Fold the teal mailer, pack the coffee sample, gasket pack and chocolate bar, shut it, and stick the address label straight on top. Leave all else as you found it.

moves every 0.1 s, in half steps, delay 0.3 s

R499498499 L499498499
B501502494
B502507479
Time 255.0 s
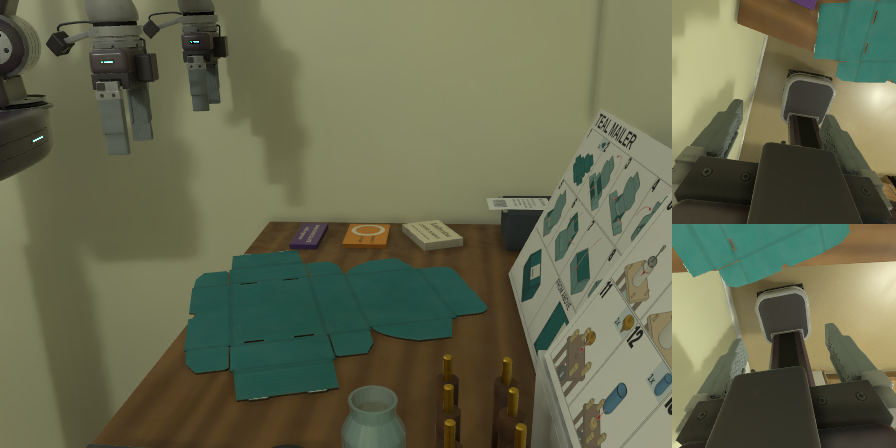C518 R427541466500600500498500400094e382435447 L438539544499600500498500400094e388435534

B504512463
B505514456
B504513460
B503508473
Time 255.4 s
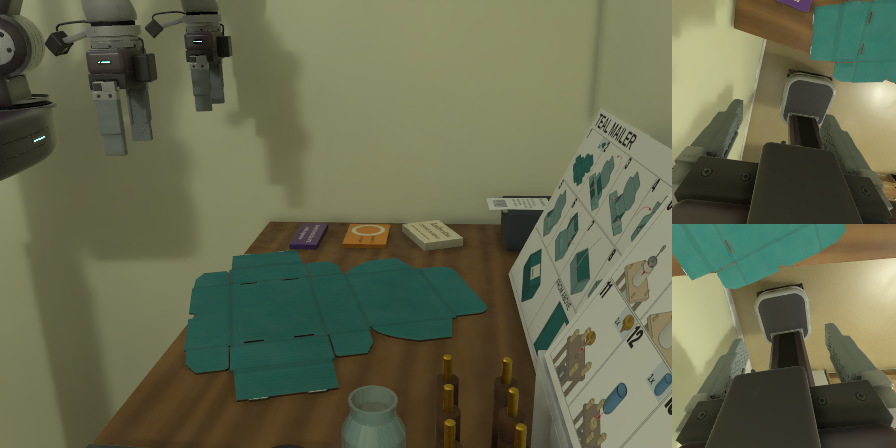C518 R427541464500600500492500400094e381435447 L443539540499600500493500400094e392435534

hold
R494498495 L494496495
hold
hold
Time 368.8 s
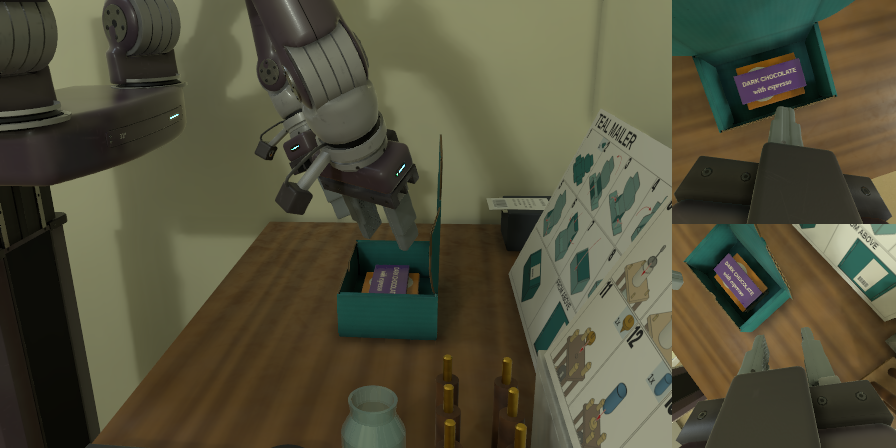C518 R514560419527585545578508438041e462455410 L501570471545584469442500418000e459454501

R512490508500482500500 L555432464480476498500
R514490508499480499500 L566432458485472508500
R517492511499482499500 L570430456486470512500
R520496516500486500500 L569430458486470512500
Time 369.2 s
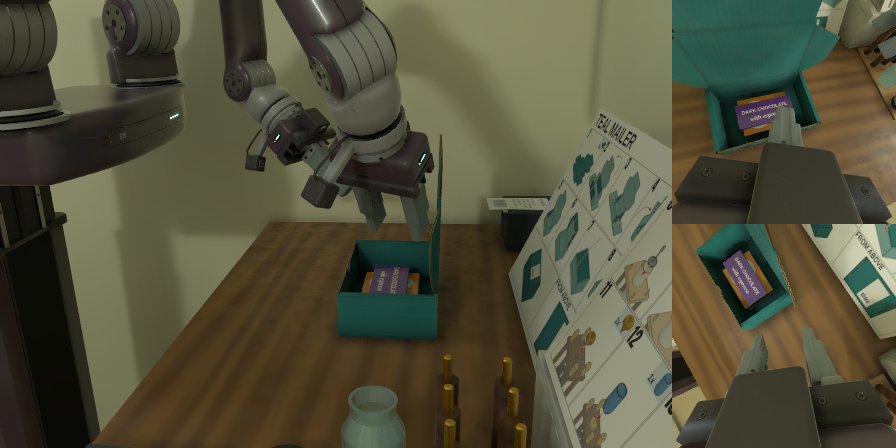C518 R517558420521585548586508450044e464457411 L505558468565563458449495414000e455452502

R522502520500490500500 L568432459486470512500
R524506522 L569434458486472512500
R522508523 L579458464489480509500
R522506523 L590492474493488505500
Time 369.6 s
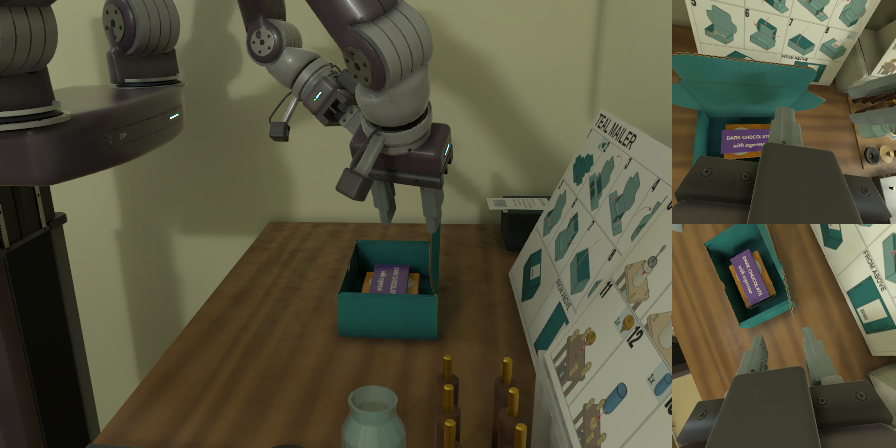C518 R521558422514585550592507461044e467461412 L521543458568565466471482406000e454445500

R516504518 L566508487
L528504499500498500500
hold
hold
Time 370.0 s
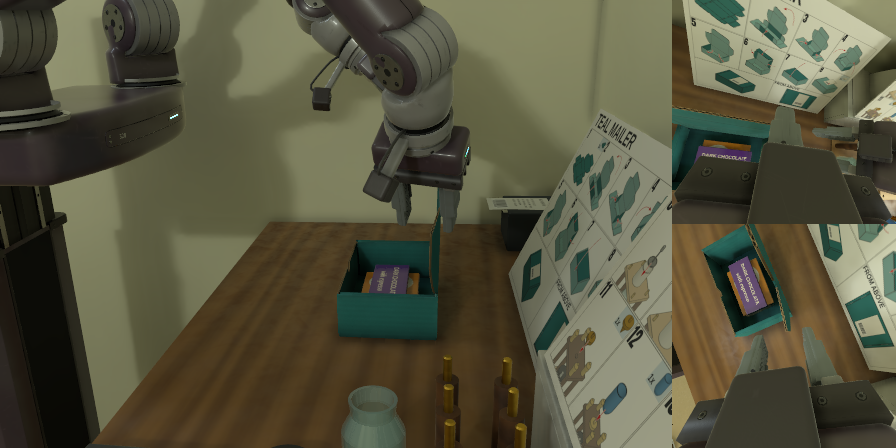C518 R527559426514586550592507462044e470464415 L539538450568567471485474405000e462449496

R496498502
hold
R501500501
R500500503 L500500506
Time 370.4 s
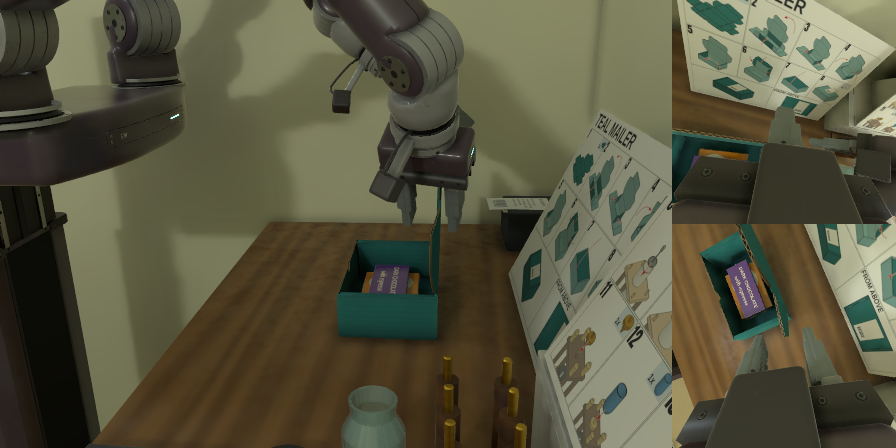C518 R527559427514585550592507462044e470464415 L540538450568567472485475404000e462449496

hold
R497498503
hold
hold
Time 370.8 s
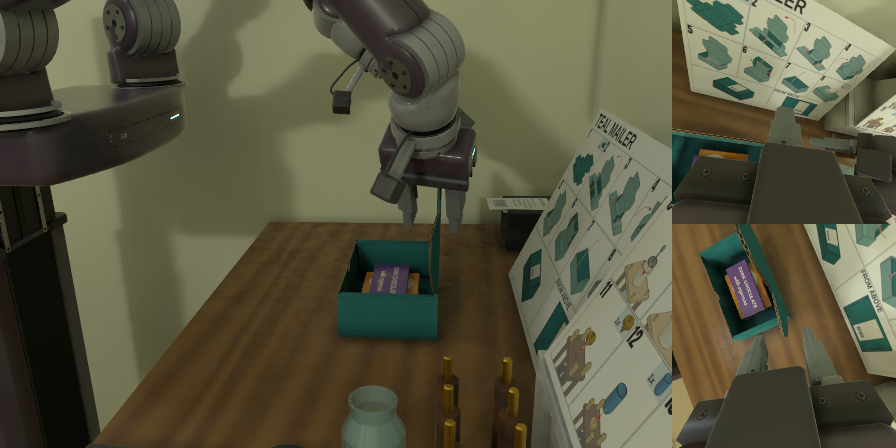C518 R527560427514585550592507462044e470464415 L541538450568567472485475404000e462449496

R498528517500500494496 L494500503
R499554534500502492500 L489500506
R500552533498502493500 L488498508500502500500
R502536524 L489498506
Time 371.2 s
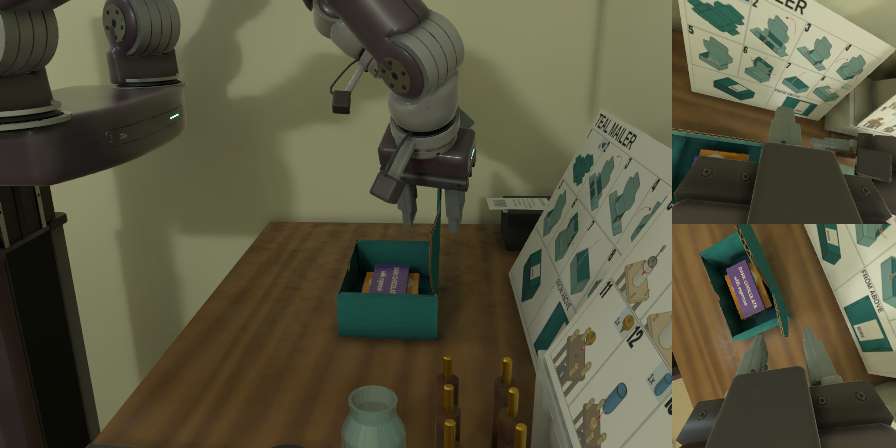C518 R527560427515585550592506462044e471465415 L541538450568567472485475404000e462449496

R501518514 L493498505
R500504506
hold
R499498501500502500480
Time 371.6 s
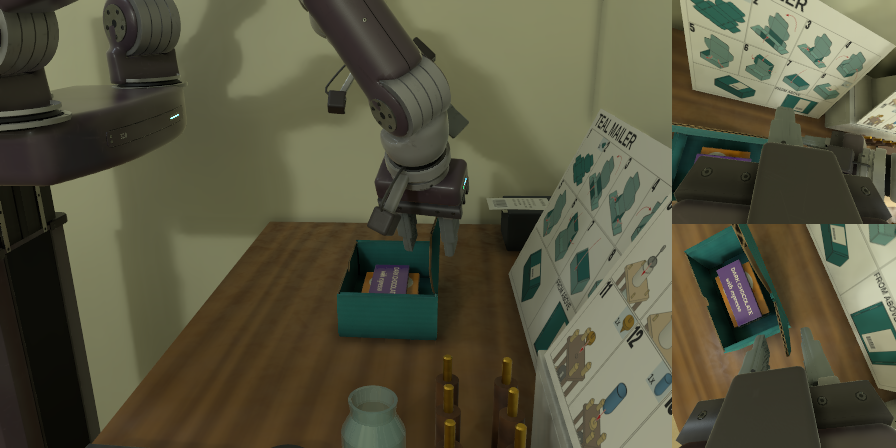C518 R528571433518585550592503462040e473470418 L539538451568567471484475405000e461448497

hold
hold
hold
R497498500500500500480
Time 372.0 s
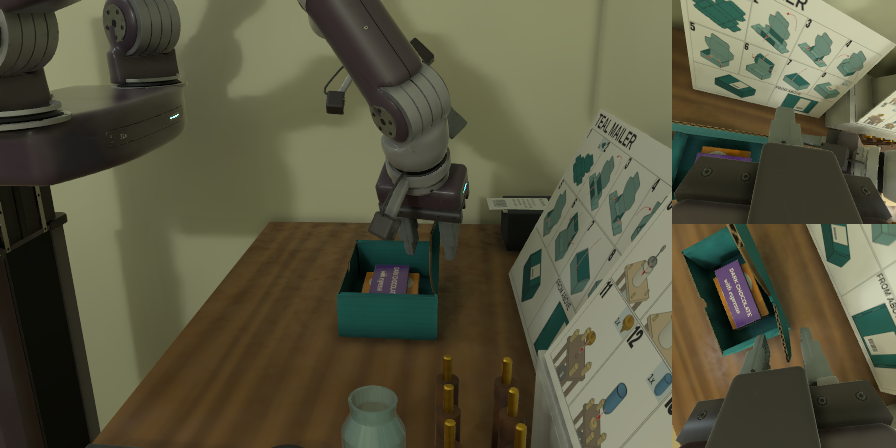C518 R528571433518585549592503461020e473470418 L539538451568567471484475404000e461448497

hold
hold
hold
L496500502
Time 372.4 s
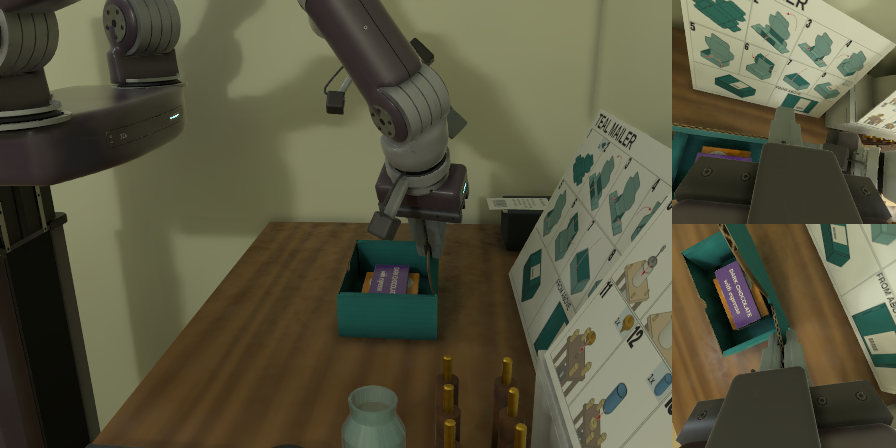C518 R528571433518585550592503461006e473470417 L539538451568567471484475404000e461448497

R497498503500500497500 L497512503
R496498502498500496500 L499526501
L499532501
R496498502500500497500 L496530502
L475518507
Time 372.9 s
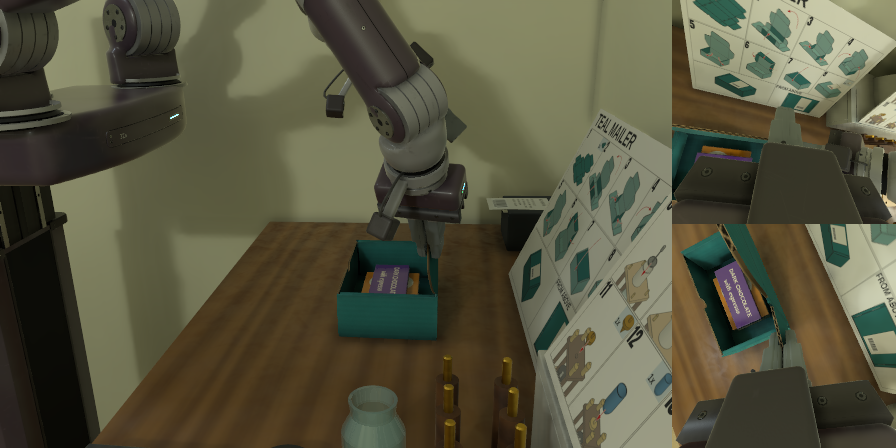C518 R528571433520585549592502461006e473469418 L539541451568568471484475404000e462450496

L454506509
L442508509
L445518509
R500498500499500501500 L452532508
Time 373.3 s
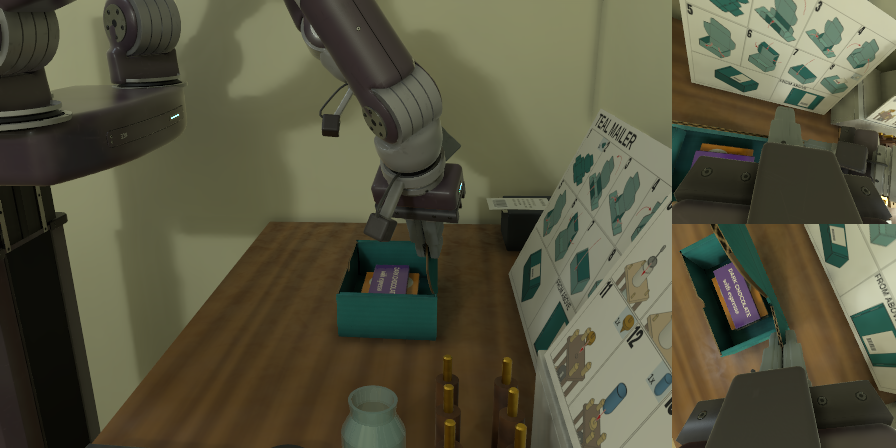C518 R527571433521585549592500461006e473469417 L534546452568567471484475405000e461452496

L462544509
L472554507
L480562506500500503500
L489560503
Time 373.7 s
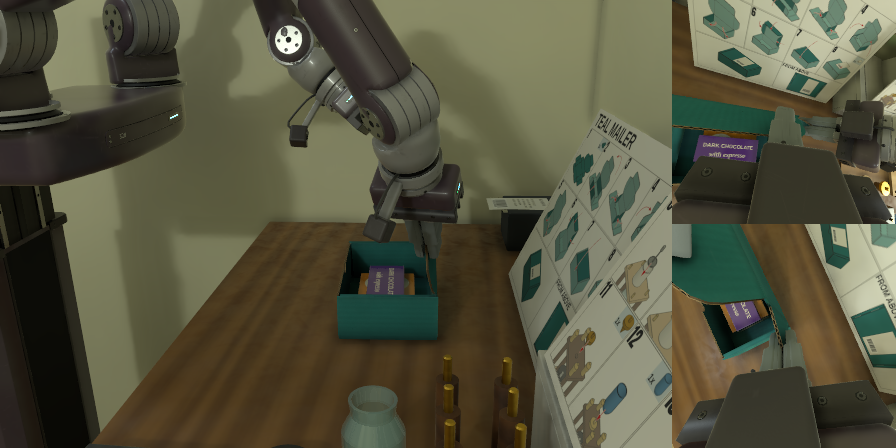C518 R527571433521584549592500462006e473469417 L524551453569567471484475405000e458453494

L496556502
L496538504
L496508504
L497460503
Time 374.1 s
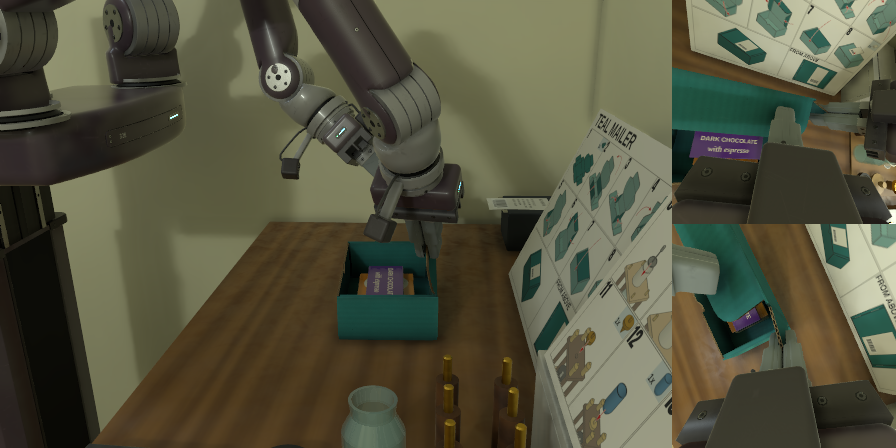C518 R527571433521585549592500462006e473469417 L522563454568567471484474405000e461461491

L502418504
L510398509
L515402516
R497498503 L512438514
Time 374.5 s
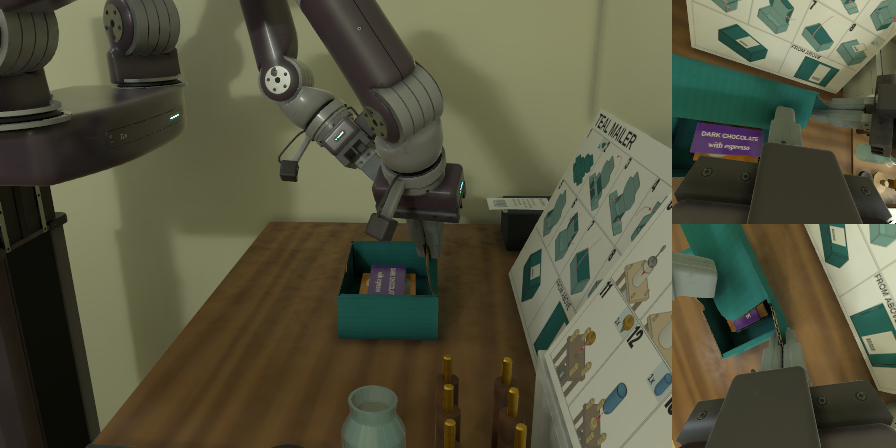C518 R528571433520585549592500461006e473469417 L522556454568567470484474405000e458455493

hold
hold
hold
hold
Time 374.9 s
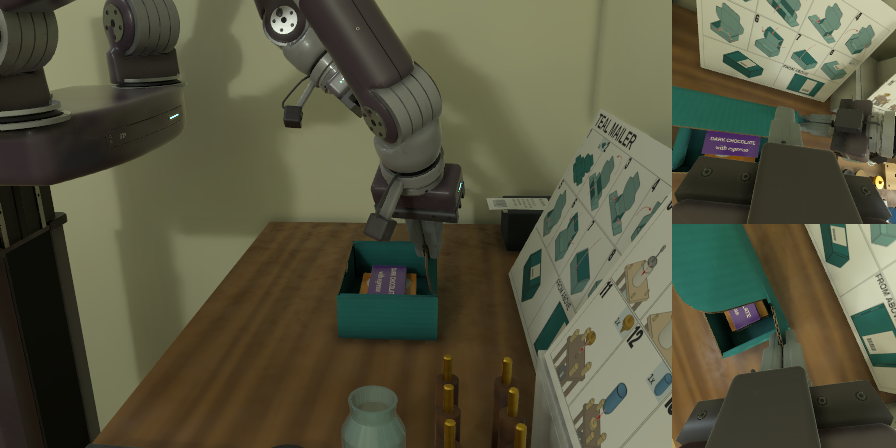C518 R527571433520585549592500461006e473469417 L524543456568567470484474405000e455446499

hold
R497496503 L497496503
hold
R497496503 L497496503
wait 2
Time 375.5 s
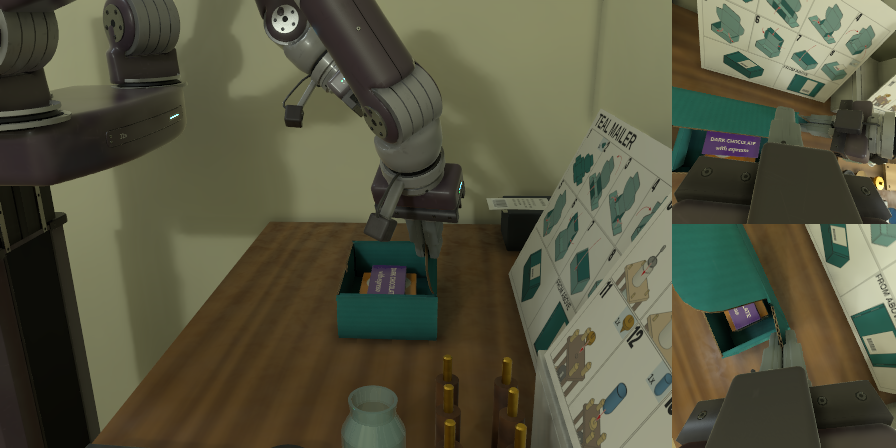C518 R527571433520585549592500461006e473469418 L524543456568567471484474405000e455446499

hold
L490496543493506490511
L484494583488514481521
L483498596488524481500
L488504592495530485508
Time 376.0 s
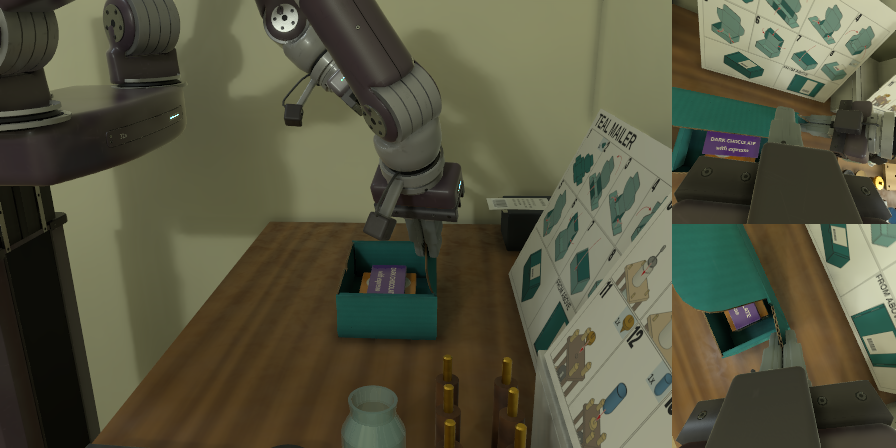C518 R527571433520585549592501461006e473469418 L524542460569565469482473405000e454446502

L499510584505536491500
L509512573514542494506
L513516566518542495500
L514516562520542496505
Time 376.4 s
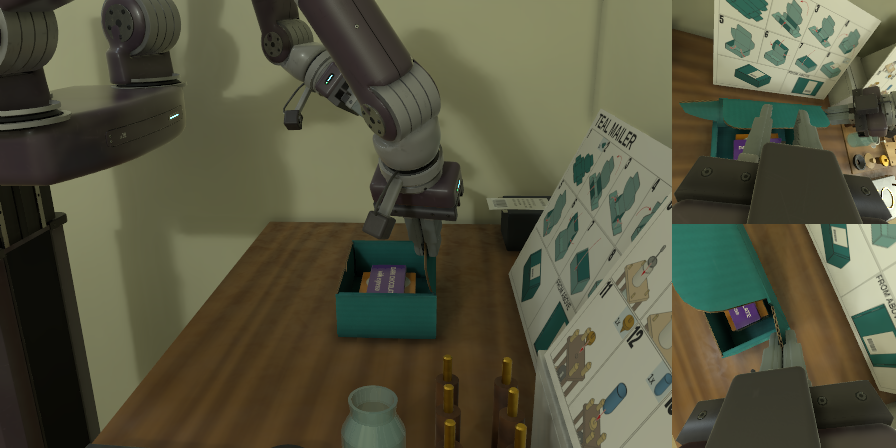C518 R527571433520585549592500461006e473469418 L522543479567556451459472413029e457447517

L514516556521542498500
L515516549521542498503
L516518539520542499500
L515520533520542499500
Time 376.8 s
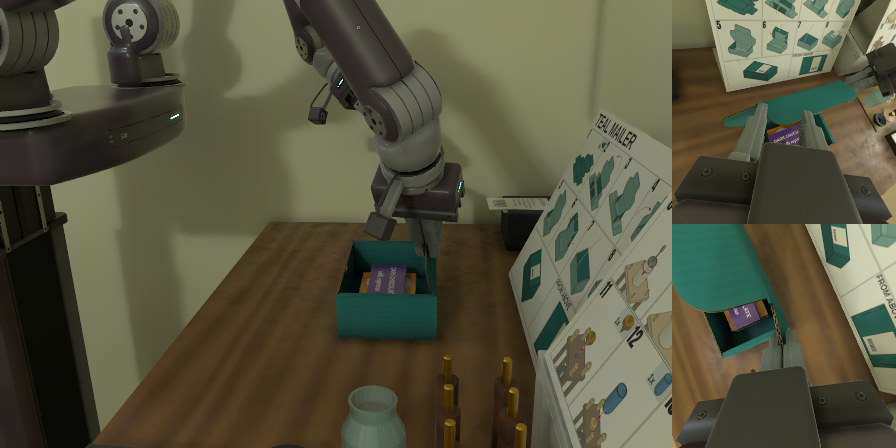C518 R527571433520585549592500461006e473469418 L525546492550562439432485428040e465448529

L518520528520542499500
L518522522520542499500
L518522519518542498500
L519522515518542498500
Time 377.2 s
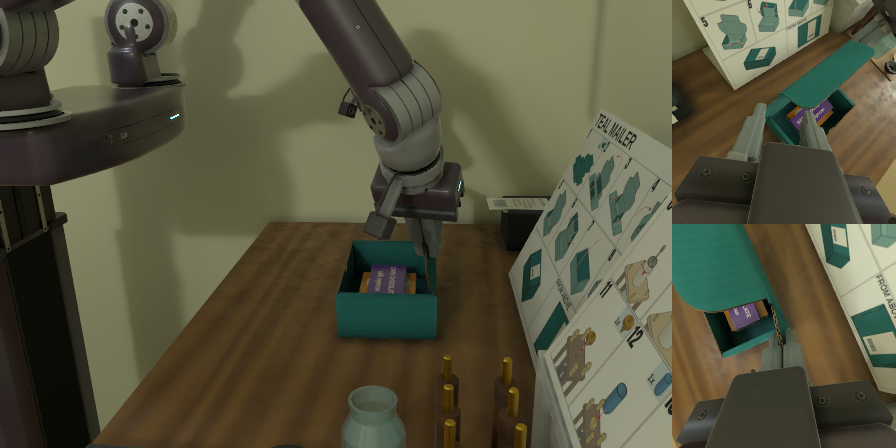C518 R527571433520585549592500461006e473469418 L530551499530570435412494452043e474452535

L519522512520542499500
L519524512520542499500
L519524515518540498500
L519522515517538499500
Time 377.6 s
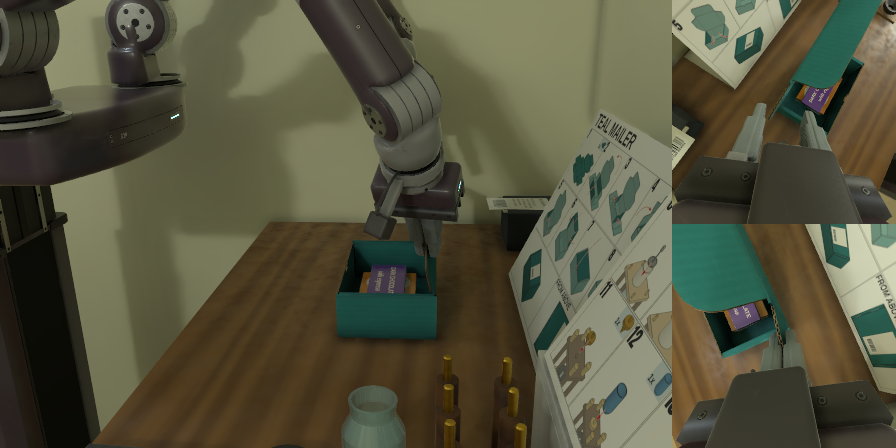C518 R527571433520585549592500461006e473468418 L534556503510578439402499483043e482459536

L510512509511524500500
hold
hold
hold
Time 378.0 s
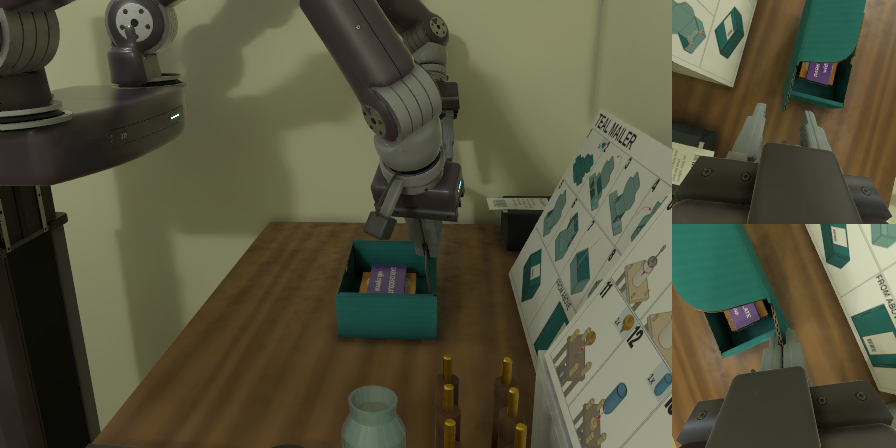C518 R527571433520585549592500461006e473468418 L539561505495585447400500509043e488467534

hold
hold
L500498497
L498498496
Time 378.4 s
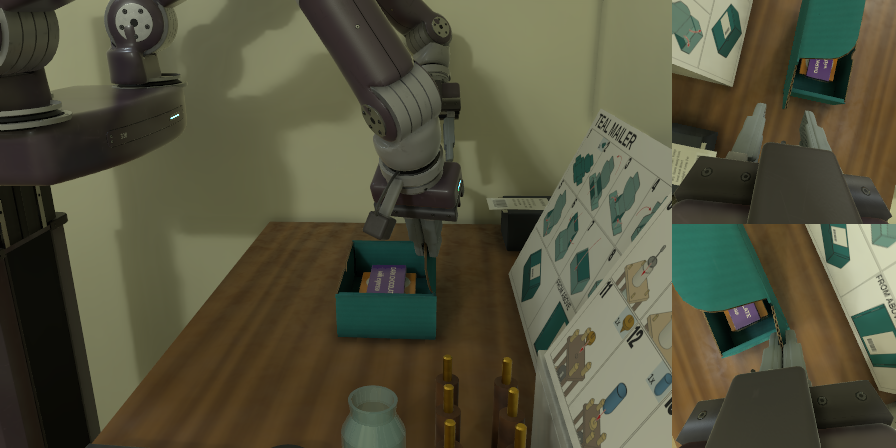C518 R527571433520585549592500461006e473468418 L538561505495585448400500509043e488467534

hold
hold
hold
L489524479499504499497
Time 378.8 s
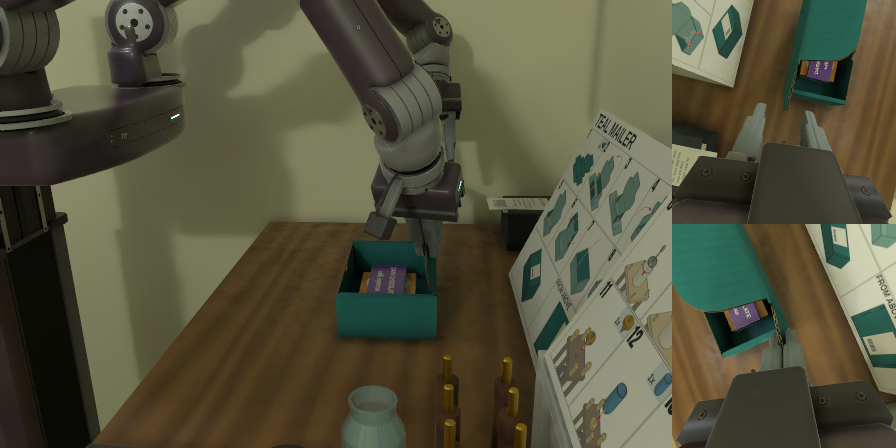C518 R527571433520585549592500461006e473468418 L538561505495585448400500509043e488467534

L481548461498508496500
L486548462500506497500
L493534475
L495518487
L497504497
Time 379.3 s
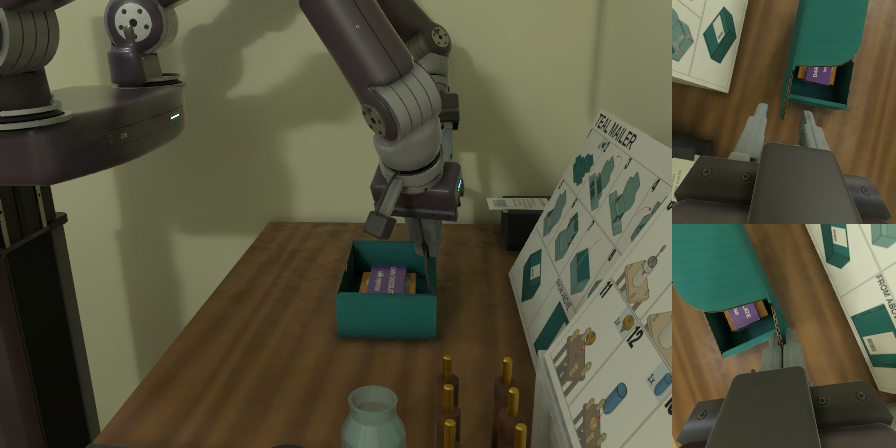C518 R527571433520585549592500461006e473468418 L536567500494585447401501513040e489471530

hold
L497498500500500500480
hold
hold
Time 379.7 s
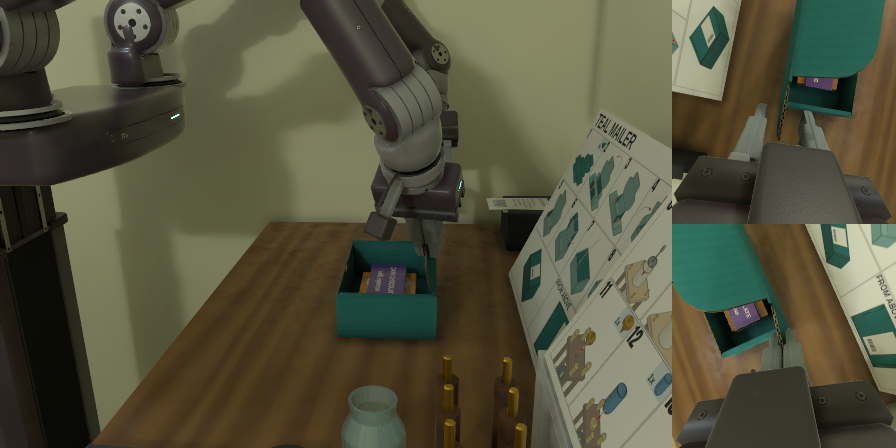C518 R527571433520585549592500461006e473468418 L536571497494585447401501513040e490473529

hold
L499498501500500497480
hold
L497498500500500500500
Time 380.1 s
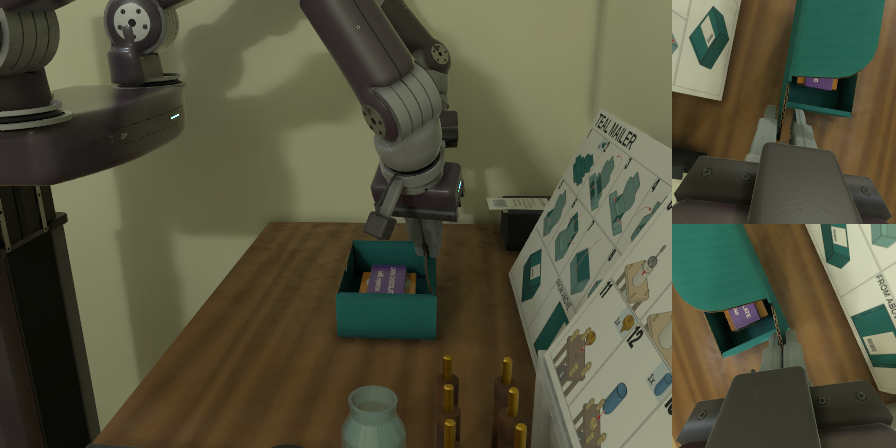C518 R527571433520585549592500461006e473468418 L536571497494585447401501513020e490473529

hold
hold
hold
Re501502499 Le508496500
hold
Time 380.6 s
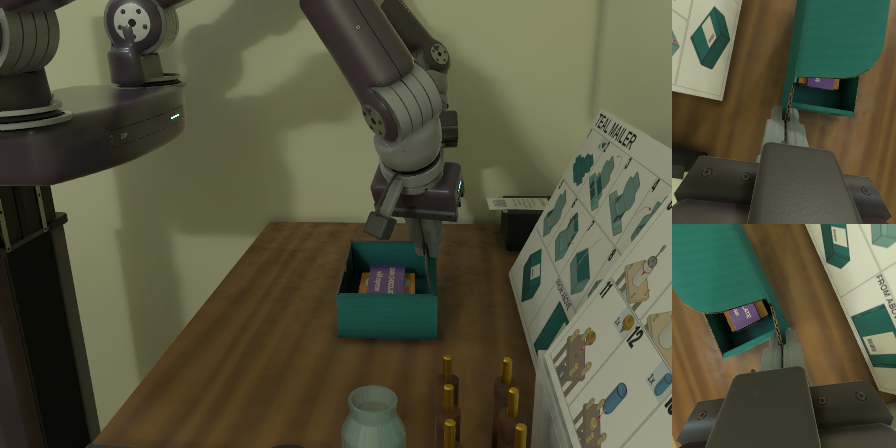C518 R527571433520585549592500461006e473468418 L536571497495585447401502513006e490473529

hold
R494498503500510500500 L494500500500490500500
R492496506500524500500e496494504 L490498499500474500500e499476499
R488498508500530500500e488482510 L487496499499466501500
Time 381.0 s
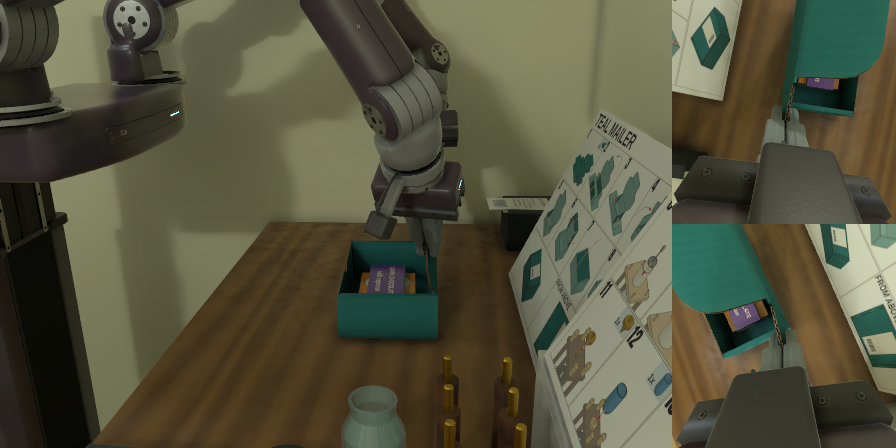C518 R527571433520585549592500461006e473468418 L536571497495585447401502513006e491472529

R486498509500532500500e491482513 L487498496499464501500
R489498509500532500500e492482514 L487498496500462503500
R491498510500532500500 L487498496500464503500
R491498510500532500500 L487498493499464501500
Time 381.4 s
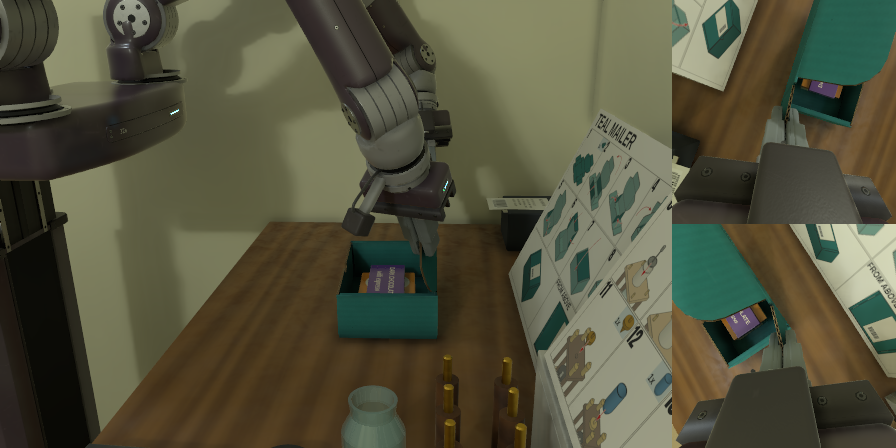C518 R526571434530585544582500443006e470464419 L534571497507585447401502490006e489466529

R489498512500532500500 L488498492499464501500
R489498512500530500500 L487498491499464501500
R491500510500530500500 L487498491500464500500
R493498510500532500500 L487498491500464500500
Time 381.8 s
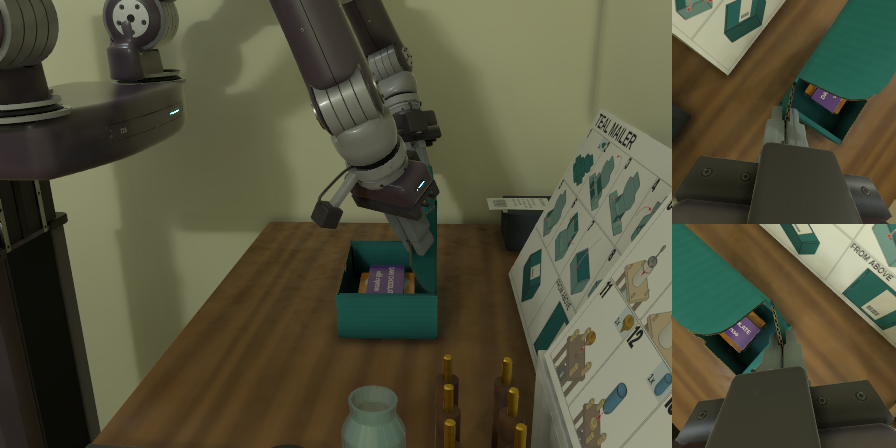C518 R524571436540585535565500424006e468461423 L532571497520585451407500463006e485461528

R492498512500532500500 L487498491500464500500
R493498513500530500500 L488498489500464500500e482492475
R493498513500530500500e491502516 L488500489500466500500e486494474
R495498512500532500500 L491498489500466500500
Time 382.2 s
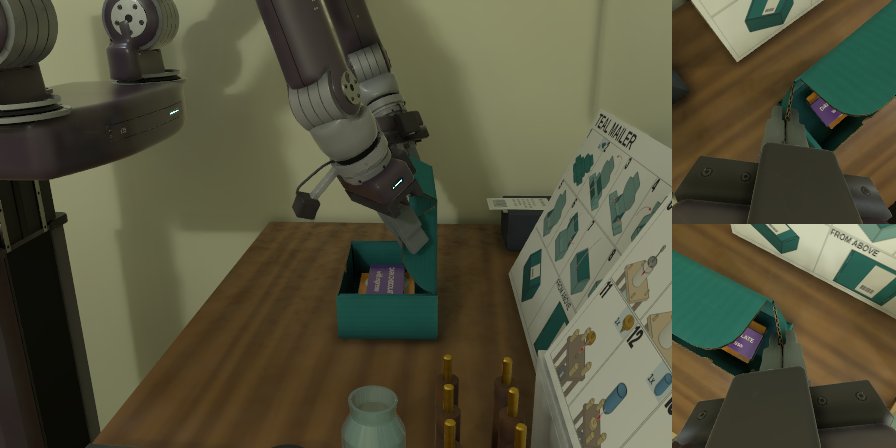C518 R523571437547585524545500411006e465459428 L530571496533585459422501438006e481459524

R496498513501532499500 L491498489499464499500
R495498512500532497500 L491498486499464499500
R493498513500532497500 L490498488499464499500
R495498514501530496500 L491498486499466499500
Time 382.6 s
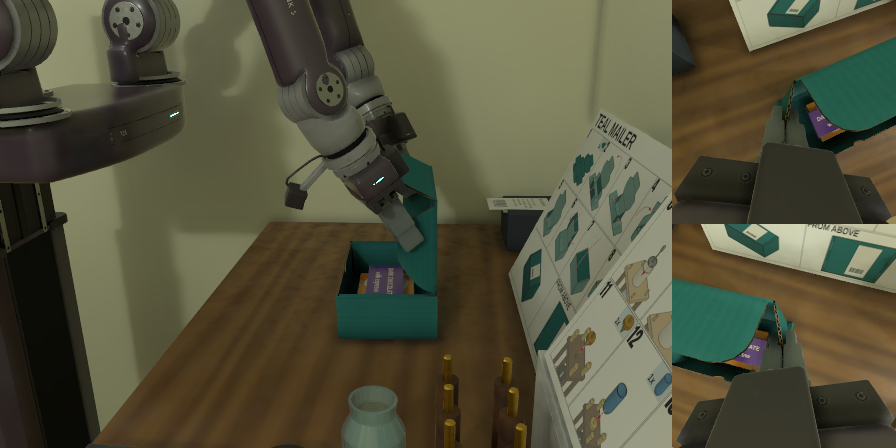C518 R523571439552585512522500402006e461460435 L529571494543585469442501419006e476458518

R495498514500530494500 L491498486497466497500
R495500514501530493500 L491500483497466494500
R493502513501530490500 L492500485497466494500
R489504512499524483500 L491502486497466492500
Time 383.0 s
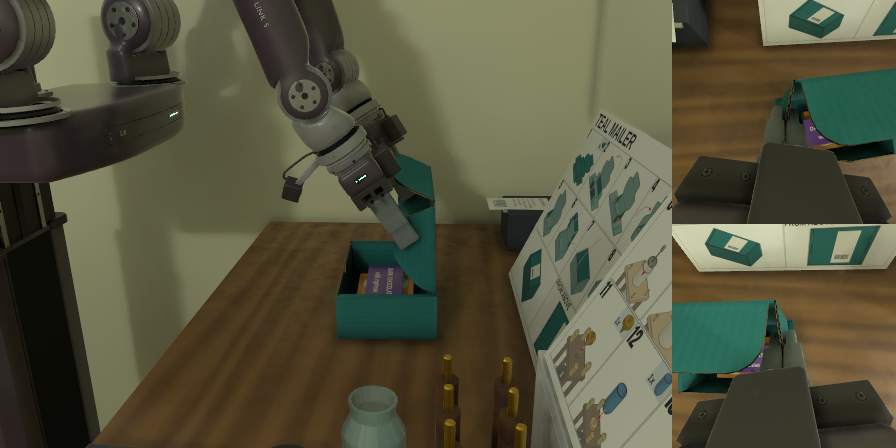C518 R522571441555583499497500400006e457462441 L527571492551584482466500406006e470459512

R483508509499516477500 L487504488497468486500
R480510506498508473500 L481506494498478479500
R479514505495500470500 L479510497497492470500
R479516505494494468500 L479514499497500465500
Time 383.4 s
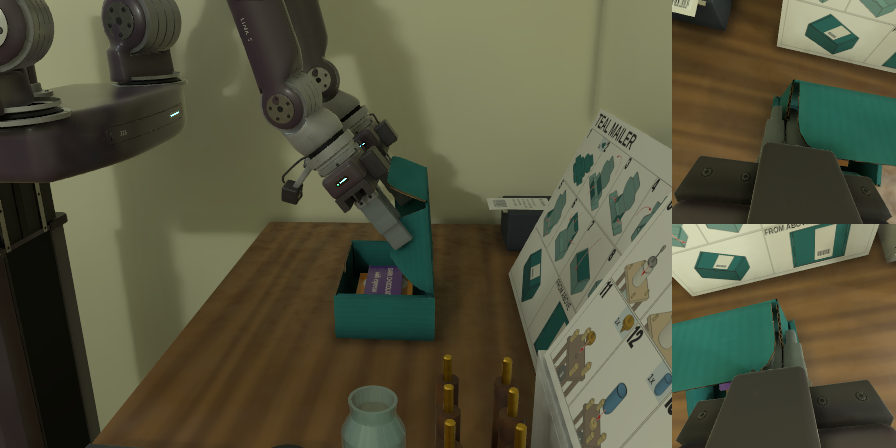C518 R520572443563576487478501402006e457464447 L525572490560580494492499400006e468461504

R480518504494492468500 L479516499497504462500
R483518504496494469500 L480516501497506462500
R485518502495494470500 L480518501499508463500
R485520502493494469500 L480520501499508463500
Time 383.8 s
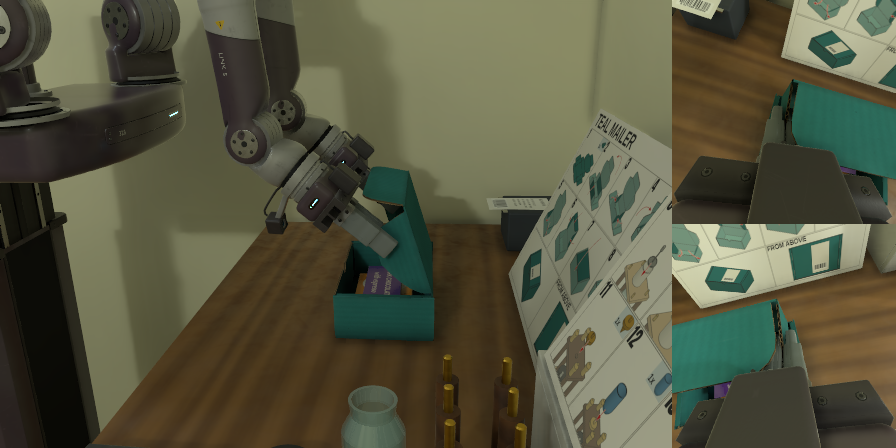C518 R516575443580559485480502402006e456474450 L521575491578563495495498400006e466471499

R483518504494494468500 L480522501499506463500
R486512503496494478500 L484514499498504473500
R492502503498496490500 L490506499500504489500
hold
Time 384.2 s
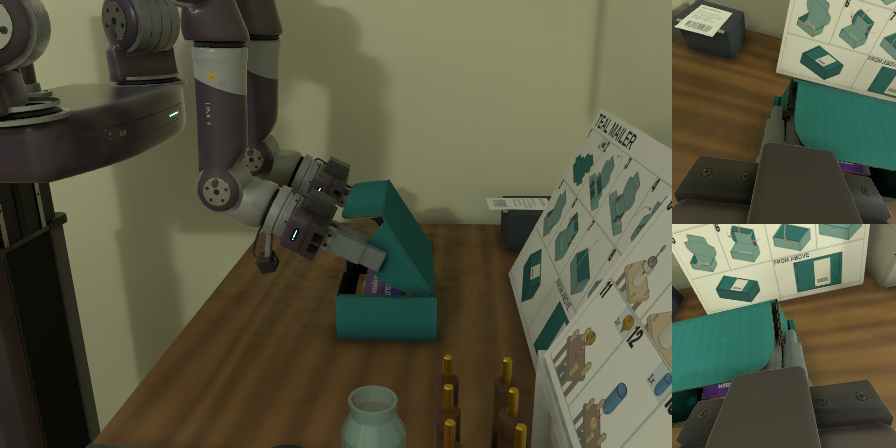C518 R512580443591538486484502401006e456489452 L517579491592539490490499401006e465488496

hold
R500498503500500500510
R500498503500500500508
R497498503e494500500
